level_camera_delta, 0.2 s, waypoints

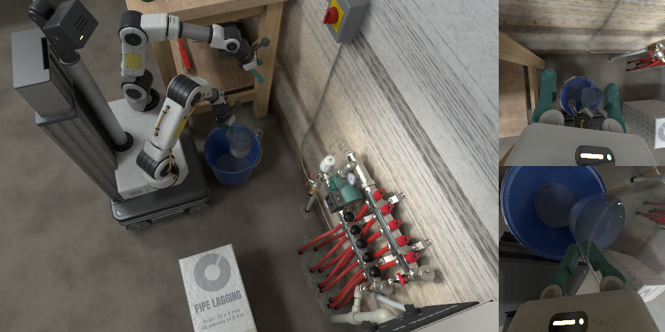R -38 1290 789, 27 94 -20, 81 -33 -47, 4. L 77 1000 881, 56 83 3, 5 0 -100, 72. Camera 1705, 3 90 43, 100 -4 0

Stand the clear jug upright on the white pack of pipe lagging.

R544450379499516499496 L500501500500499501500
